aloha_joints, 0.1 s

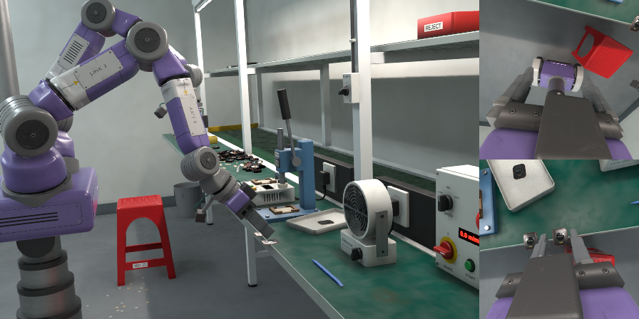R joints -20 60 -44 115 -30 -34 33, 542 -239 36, 64 0 -77, 1 -100 0, 42. L joints -33 35 -17 107 -13 46 29, 427 47 184, 0 0 -100, 0 -100 0, 94. Torso joints 193. Camera 226 -1368 397, 23 96 -16, 97 -24 -6
[-0.584, 0.612, -0.293, 1.873, -0.227, 0.807, 0.500, 1.00, -0.351, 1.045, -0.770, 2.015, -0.522, -0.595, 0.571, 0.45, 0.193]

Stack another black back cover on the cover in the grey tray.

[-0.584, 0.612, -0.293, 1.872, -0.227, 0.807, 0.500, 1.00, -0.331, 1.087, -0.757, 1.984, -0.505, -0.606, 0.568, 0.45, 0.193]
